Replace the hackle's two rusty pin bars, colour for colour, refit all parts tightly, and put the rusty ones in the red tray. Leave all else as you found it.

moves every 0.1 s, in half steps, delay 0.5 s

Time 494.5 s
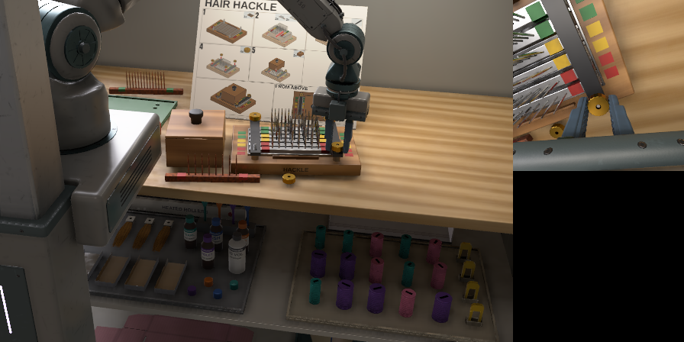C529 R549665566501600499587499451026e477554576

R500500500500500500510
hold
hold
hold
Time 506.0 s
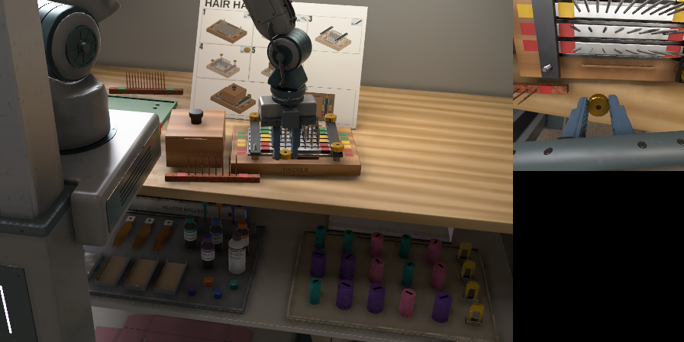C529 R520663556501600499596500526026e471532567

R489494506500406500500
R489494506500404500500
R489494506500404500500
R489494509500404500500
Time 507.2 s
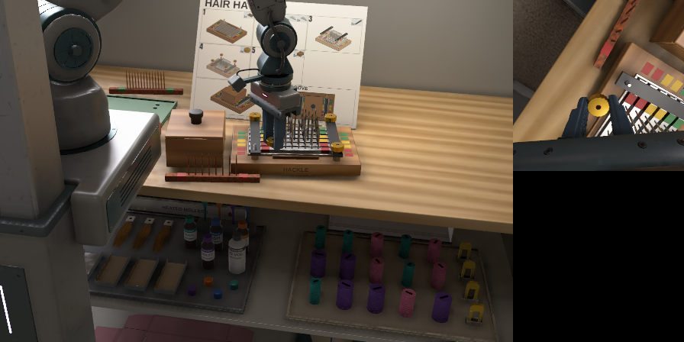C529 R513659560501600500430501571026e477521549

R486496509499404499500
R486496509500404500500
R488498507500406500500
R486498509500406500500
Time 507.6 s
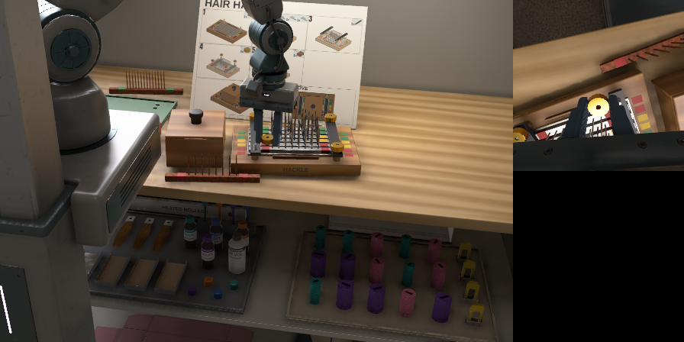C529 R511659561500600500402501518026e479520546

R486496509500406500500
R488496507500418500500
R490498505500436500500
R494498503500464500500
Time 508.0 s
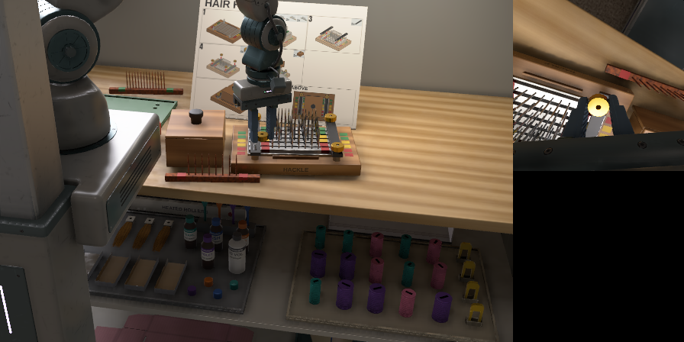C529 R507658564501600500418500443026e481518541

hold
R499500501500498500500
hold
R500502500
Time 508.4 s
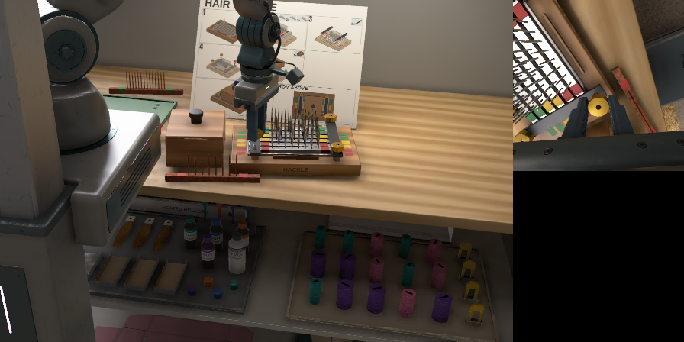C529 R505658565501600500462500408026e482518538

R501510501
R502520504
R502526504
R501526501
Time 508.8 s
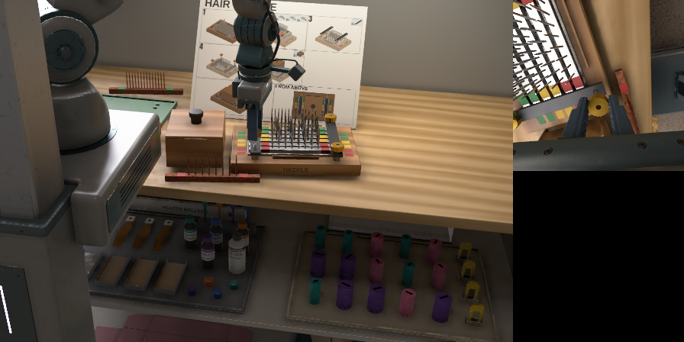C529 R504658566501600500478500403026e483518538

R500520500
R500516500
hold
hold
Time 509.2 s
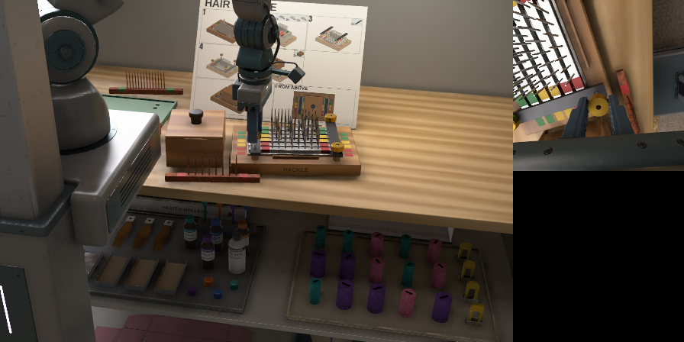C529 R504660566501600500477500403026e484520539

hold
R499502499500550500500
R499502499500600500500
R499502499500622500500
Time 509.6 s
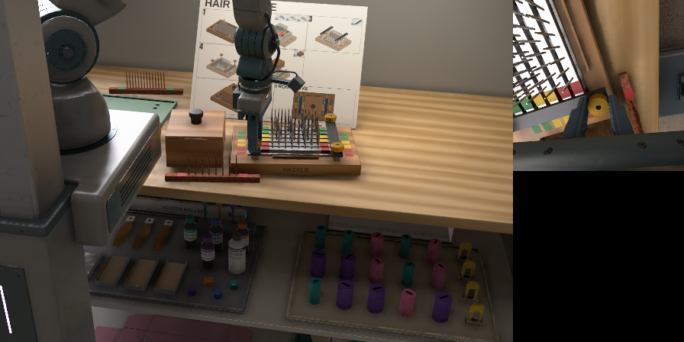C529 R504664566501600500477500403026e485523542

R499502499500624500500
R497502497500626500500
R497502497501626501500
R496502499501626501500e477502530
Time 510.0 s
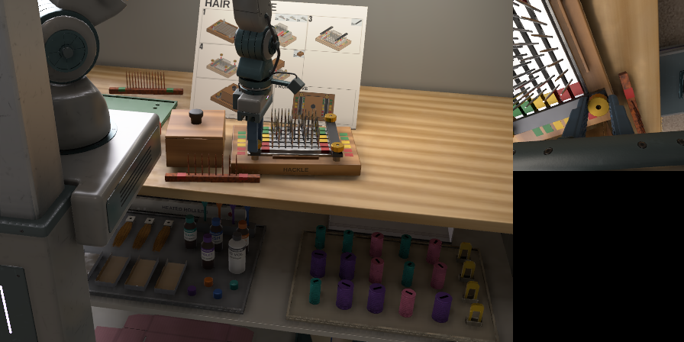C529 R504665566501600500456500410026e484523544

R496502499500626500500
R496502499500626500500
R494502497500626500500
R494502497499626501500
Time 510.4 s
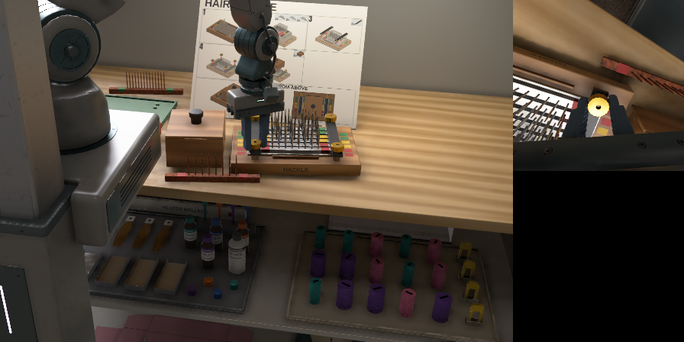C529 R505665566501600499402501478026e480523550

R494504497500624503500
R493504499501624501500
R493504499500626500500
R493504499500626503500
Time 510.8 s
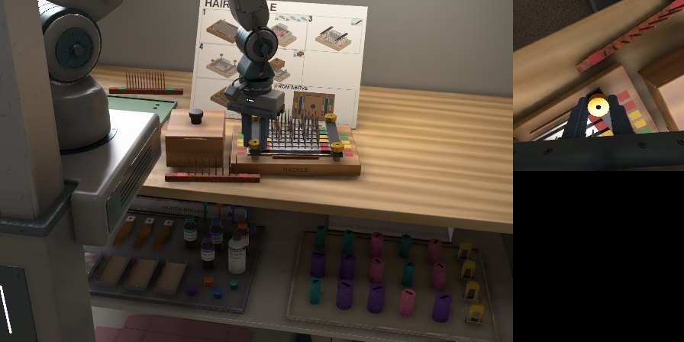C529 R505665566501600500423501563026e474524556

R493504499501626501500
R493504499501626501500
R494504500500624500500
R494504500500624500500
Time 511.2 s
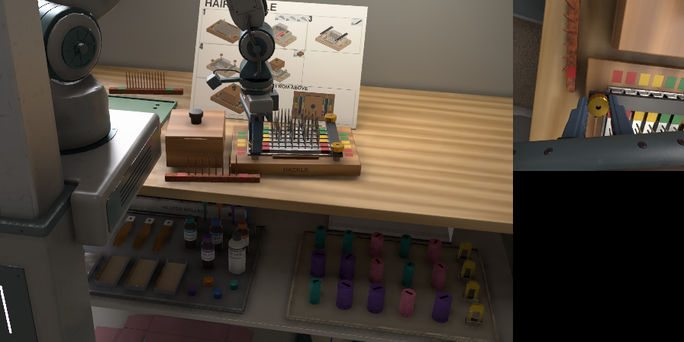C529 R505665566501600500501500600026e468525564

R494504500501626501500
R496504499500626500500
R496504499500626500500e467530535
R496504499500626500500
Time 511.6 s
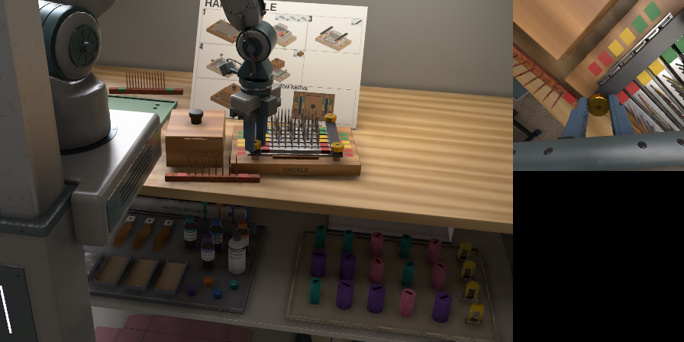C529 R505664566501600500579499561026e461529571

R496504499500618500500
R496504499500574500500
R496504499500530500500
hold
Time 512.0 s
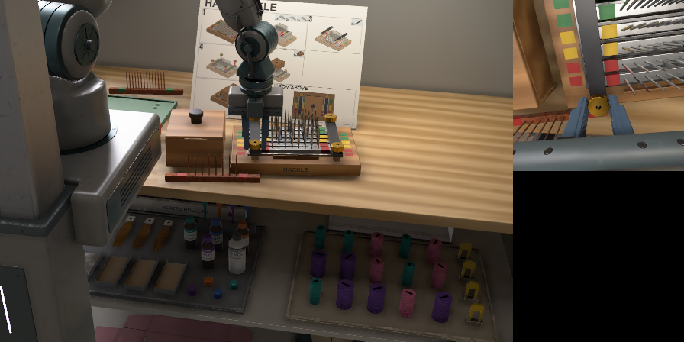C529 R505664566501600499597499476026e454534578

hold
R496504499499500501510
hold
hold
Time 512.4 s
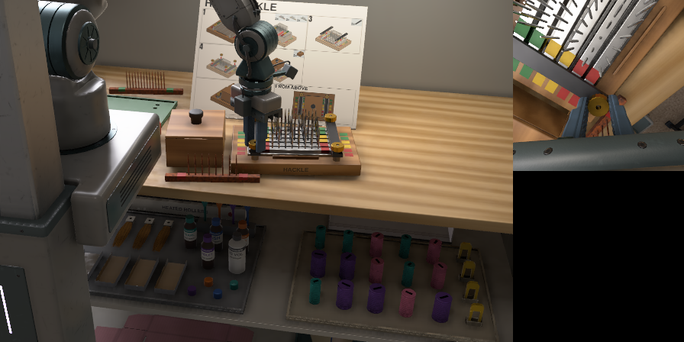C529 R505664566501600500563499422026e451537581

hold
R500500500500490500500
R500500500500450500500
R500500500501406501500
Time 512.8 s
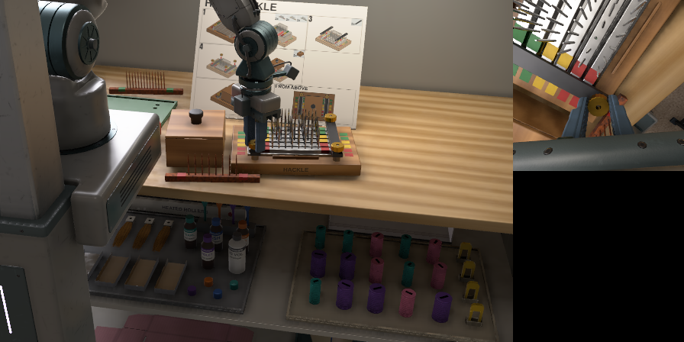C529 R504664566501600499561499421036e451537581

R500500500501382501500e525480477
R501500499500376500500
R500498500500374500500
R500498500500374500500
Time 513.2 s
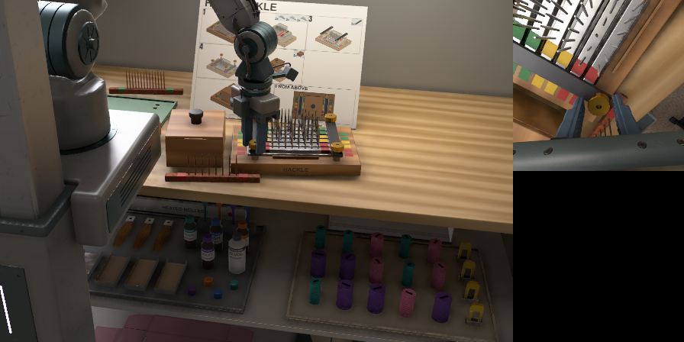C529 R504665566501600499566499425036e451537581

R501498501500376500500
R500500500500376500500
R500500500500376500500
R500500500500376500500
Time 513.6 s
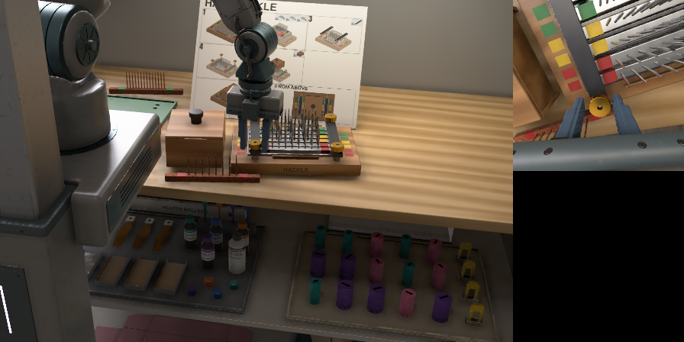C529 R504665566501600499600499499036e457532575

R500498500500376500500
R500498500499376501500
R500500500499376501500
R501500501500376500500
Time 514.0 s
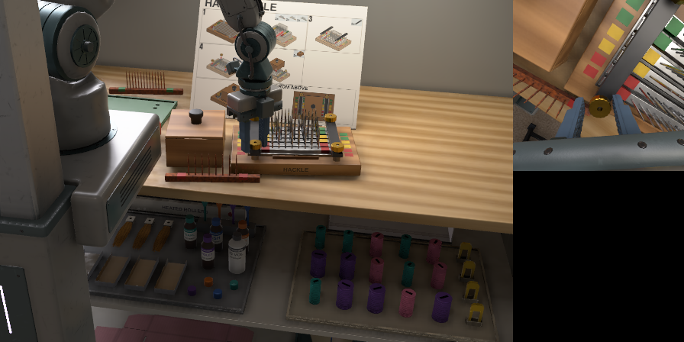C529 R504665566501600499563500578036e464527568

R501498501500378500500
R500498500500378500500
R500500500500376500500
R499500499499376501500
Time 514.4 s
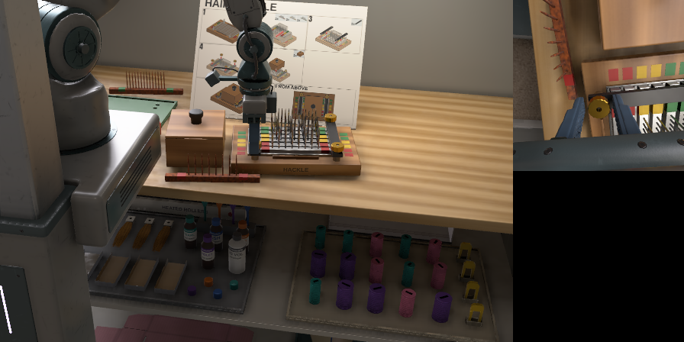C529 R504665566501600499489501599036e470525562

R500500500499378501500e518498478
R500500500500378500500
R500500500500376500500
R500500500500376500500
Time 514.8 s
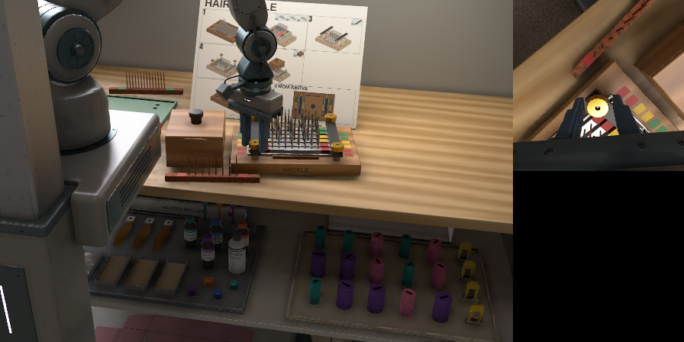C529 R504665566501600500410501543036e477523553

R500500500500376500500
R500500500500386500500
R501500499500428500500
R500500500500472500464
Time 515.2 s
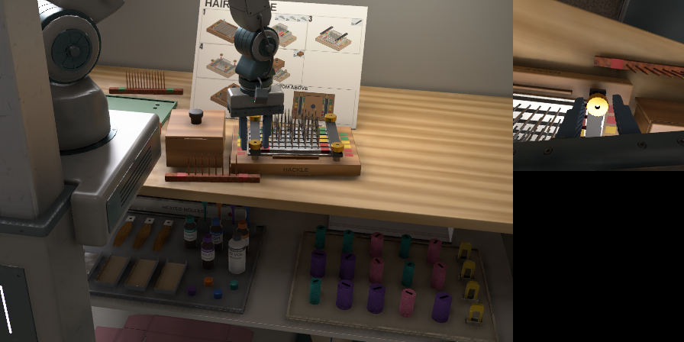C529 R504665566501600499410500456036e481523548

hold
hold
hold
R500500500500510500500
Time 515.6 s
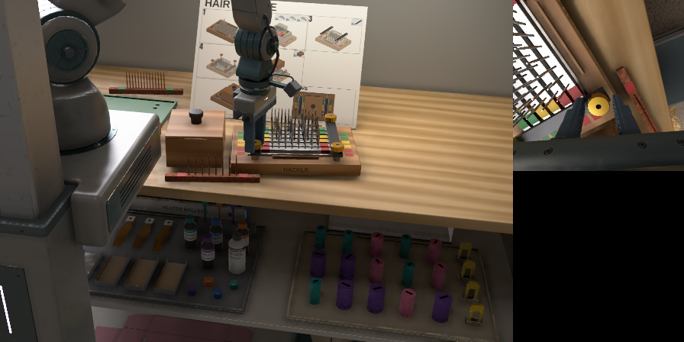C529 R504665566501600499472499404036e485524543

R500500500500550500500
R500500500500596500500
R500500500500620500500
R499500499500624500500
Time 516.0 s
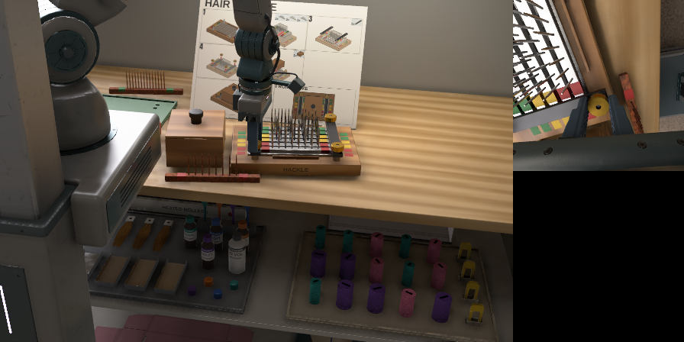C529 R504665566501600499478499403026e485524542

R499500499500624500500e474498533
R499500499500622500500
R499500499500622500500
R499500499500624500500
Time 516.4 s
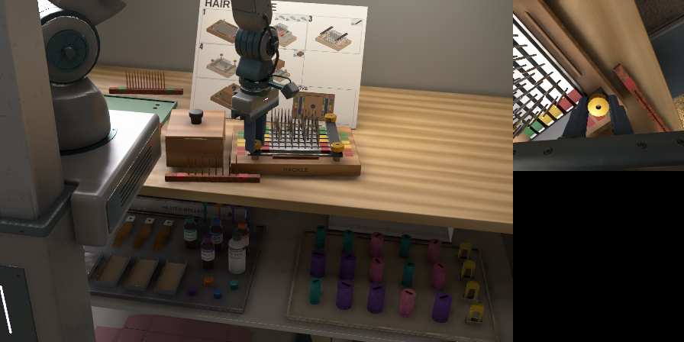C529 R504665566501600499428500430026e483523546

R499500499500624500500
R496500499500624500500
R496500499500624500500
R496500499500624500500
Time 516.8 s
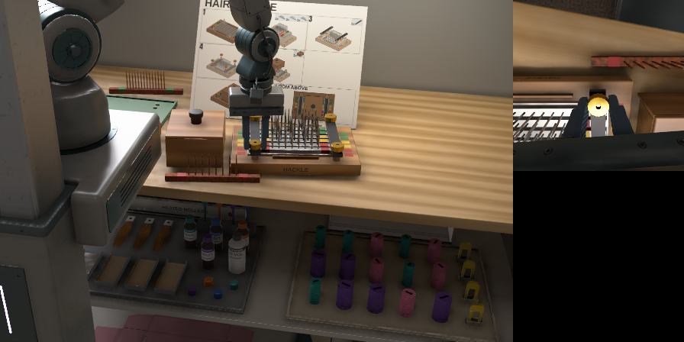C529 R505665566501600499401501512026e478523552

R496500499500622500500
R496500499500622500500e463514542
R496500499500624500500
R496500499500624500500
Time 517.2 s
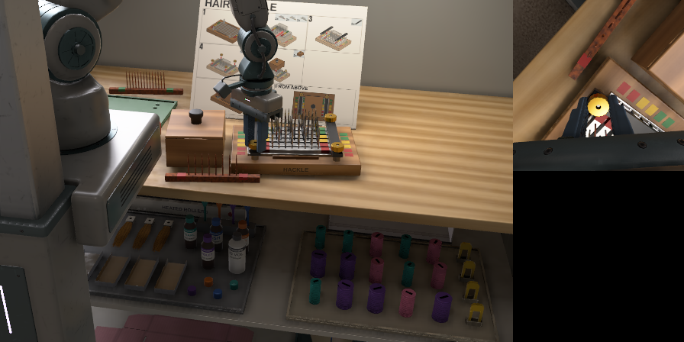C529 R505665566501600500449501586026e473524558

R497500500501624501500
R497500500501624501500
R497500500500624500500
R497500500500622500500
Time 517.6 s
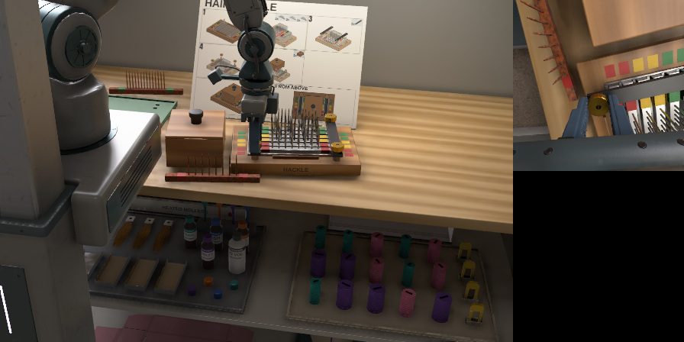C529 R505665566501600499535500594026e465527567

R497500500500622500500
R497500500500624500500
R499500501500624500500e468528531
R499500501500616500500
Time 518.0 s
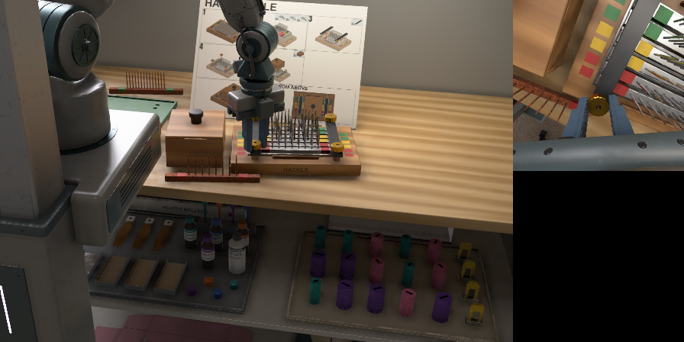C529 R505665566501600499595499531026e458531574

R500500500500574500500
R500500500500530500500
hold
hold
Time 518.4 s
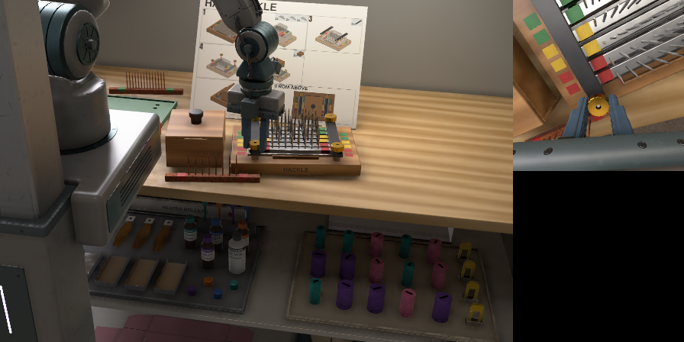C529 R505665566501600500584499445026e452536580

R500500500500498500510
hold
R500500500500492500500
R500500500500450500500
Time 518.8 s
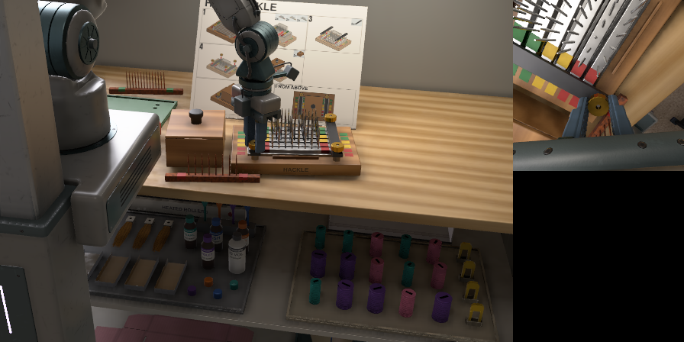C529 R505665566501600500561499420026e450538582

R500500500500404500500
R500498500500380500500
R499500499500376500500
R499500499500376500500
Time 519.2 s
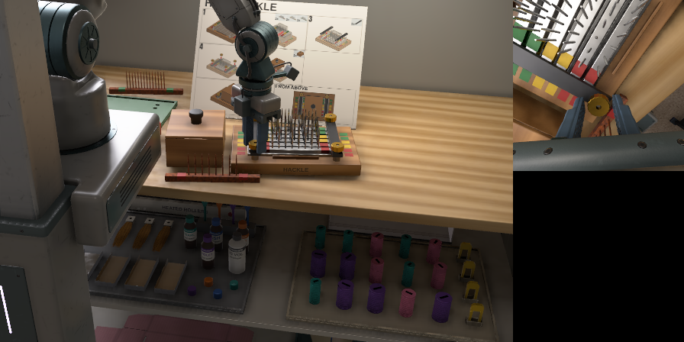C529 R505665567501600500561499421036e450538582

R500500500500376500500e527480474
R501498501500376500500
R500500500499376501500
R500500500500376500500
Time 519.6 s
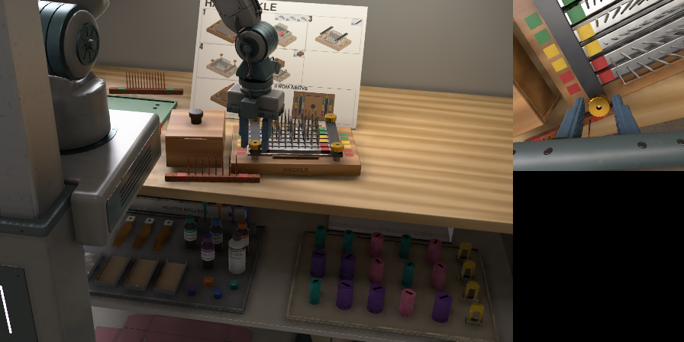C529 R504665567501600500599499488036e455533577

R500500500500376500500
R500498500500376500500
R500500500499376501500
R500500500500376500500
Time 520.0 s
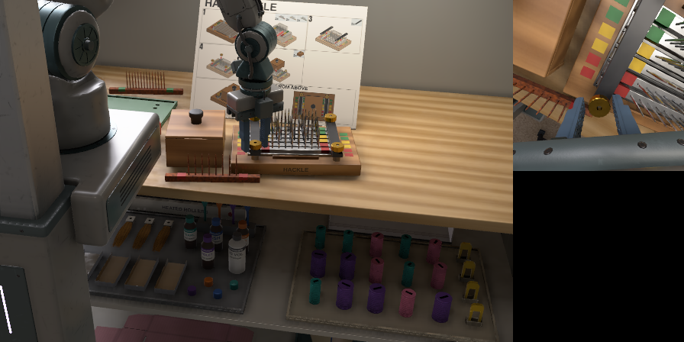C529 R504665567501600499579500562036e460530573

R500500500500376500500
R499498499500376500500
R500500500500376500500
R500500500500378500500
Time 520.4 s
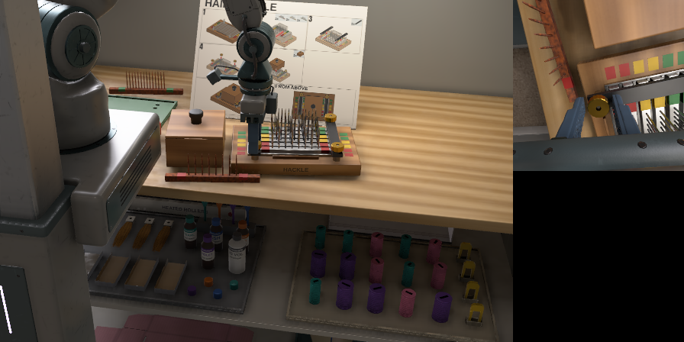C529 R504665566501600499500501600036e467526565

R500500500499378501500
R500500500500376500500
R500500500500376500500
R499500499500378500500
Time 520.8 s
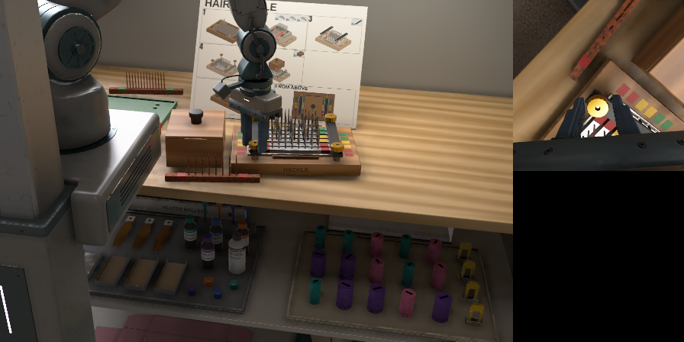C529 R504665566501600500415501553036e475524555

R500500500500378500500
R500500500500376500500
R500500500500384500500e513502480
R500500500500426500500
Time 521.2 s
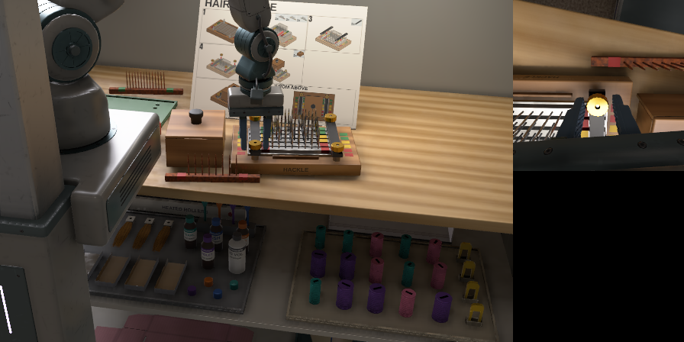C529 R504665566500600500406500466036e480523549

R500500500500472500464
hold
R500500500
hold
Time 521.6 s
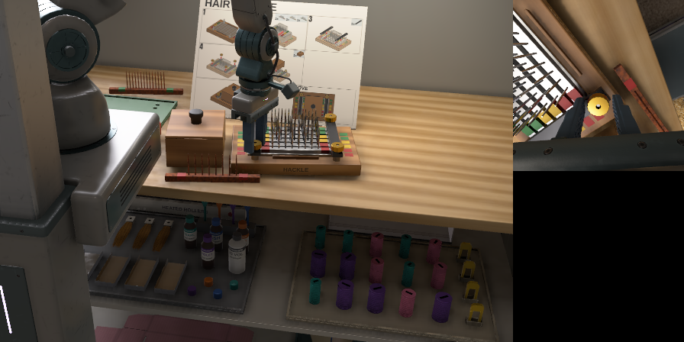C529 R504665566500600500466500406036e485524544

R500500500500510500500
R500500500500550500500
R500500500500596500500
R500500500500620500500
R499500499500624500500
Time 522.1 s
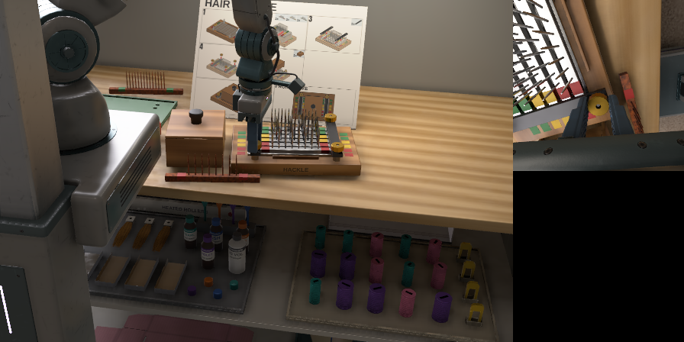C529 R504665566500600499478499402026e485524544

R500500497500624500500
R499500499500624500500
R497500497499624499500
R497500497499622499500
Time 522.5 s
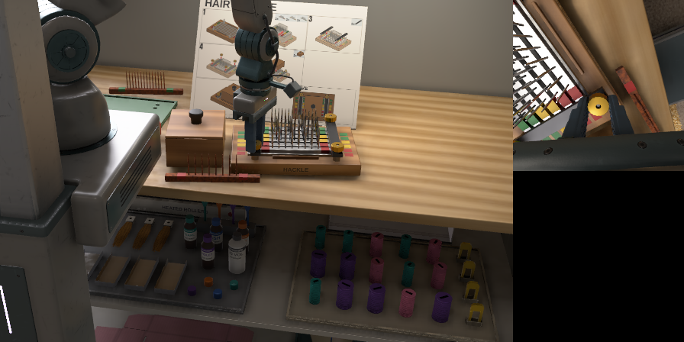C529 R504665566500600499437500423026e482523547

R497500497500622500500
R497500497500624500500
R496500499499624501500
R496500499499624501500e466510542
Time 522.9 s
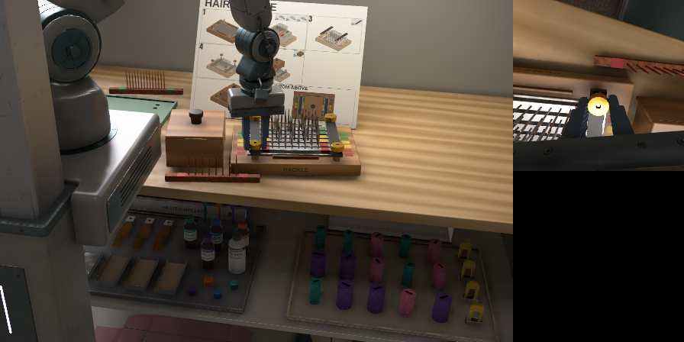C529 R505665567500600500400500502026e478524553

R496500499500624500500
R496500499500624500500
R496500499500622500500
R494500500501622501500
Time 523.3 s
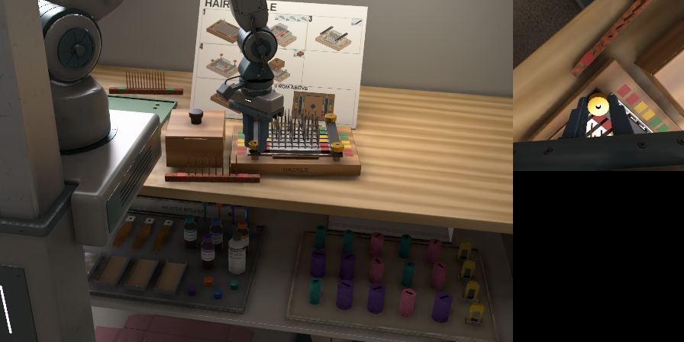C529 R505665567501600500439501579026e472525559

R494500500501624501500
R496500502500624500500e460524542
R497500500500624500500
R497500500500624500500
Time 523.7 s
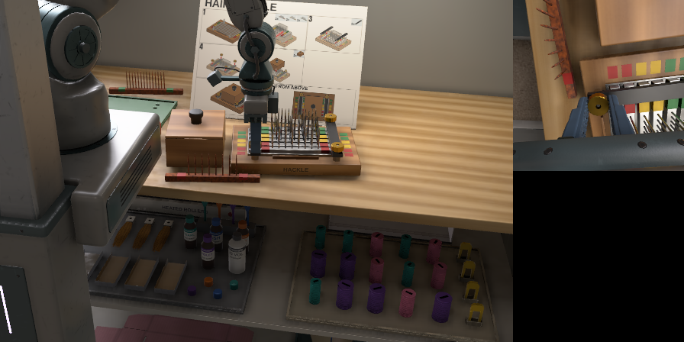C529 R505665566501600499524500597026e465527567

R497500500500624500500
R499500501500624500500
R499500501500624500500e471526528
R499500501500616500500
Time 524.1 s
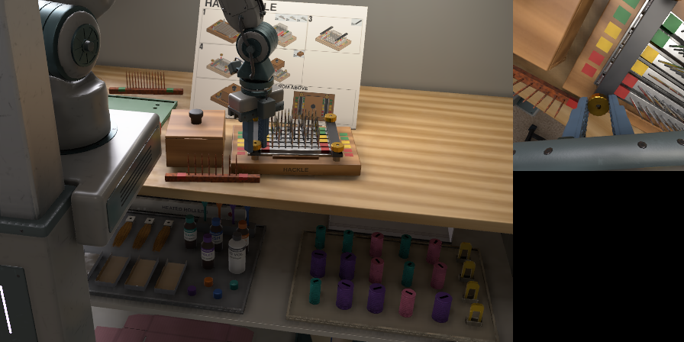C529 R505665566501600499591500541026e458532575

R500500500500574500500
R500500500500528500500
hold
hold
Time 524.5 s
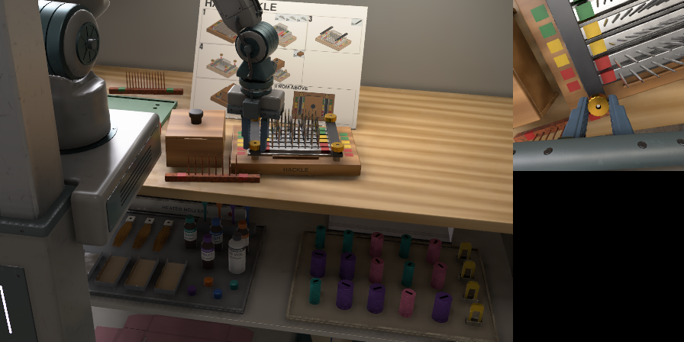C529 R505665566501600499589499454026e452537581

R500500500500500500510
hold
hold
hold
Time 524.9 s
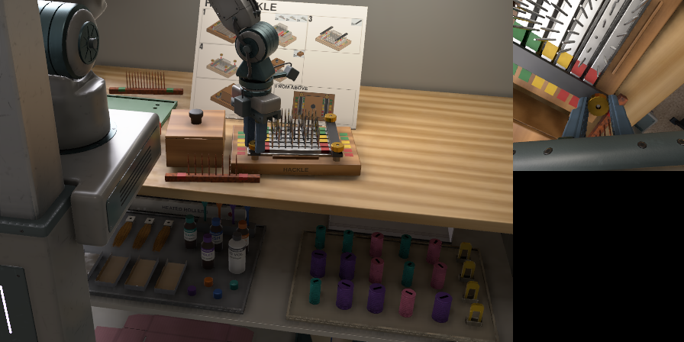C529 R505665566500600500561499421026e450538582

R500500500500492500500
R500500500500450500500
R500500500500404500500
R500500500500380500500e519480480
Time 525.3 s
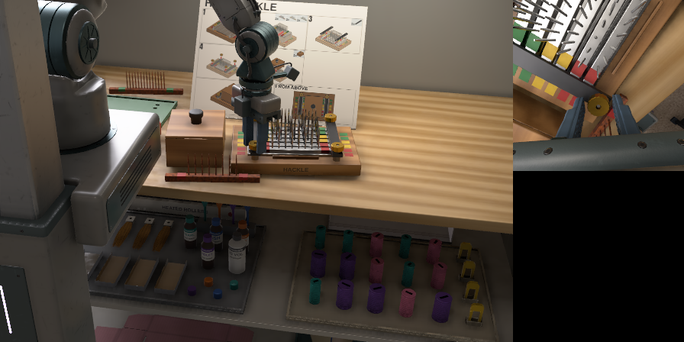C529 R505665566500600500561499421036e450538582

R500500500500376500500
R499500499500376500500
R500498500500376500500
R500498500500376500500
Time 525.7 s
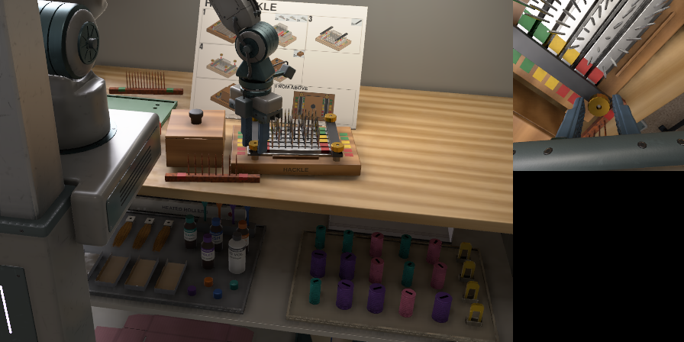C529 R505665566501600499584499446036e452536580

R500500500500376500500
R500500500500376500500
R500500500500376500500
R500498500499376501500
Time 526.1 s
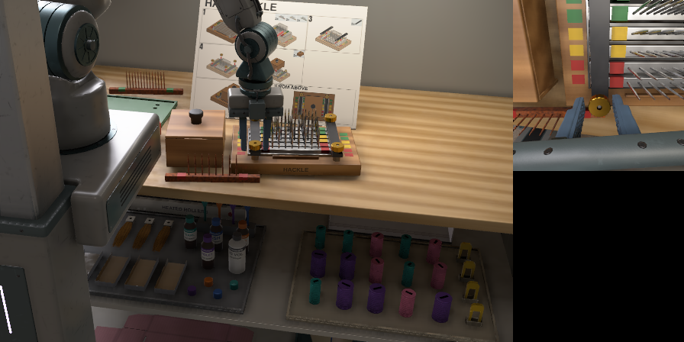C529 R504665566501600499595499532036e458532575

R500500500499376501500
R500500500500376500500
R500500500500376500500
R500500500500376500500
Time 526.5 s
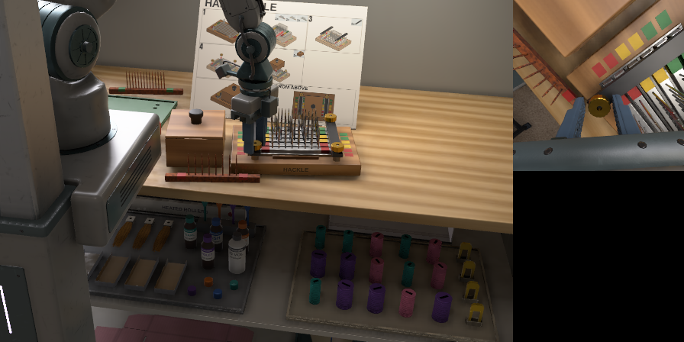C529 R504665566501600500534500594036e465527567

R499500501500376500500e523494472
R500500500500378500500
R499500499499378501500
R500500500499376501500
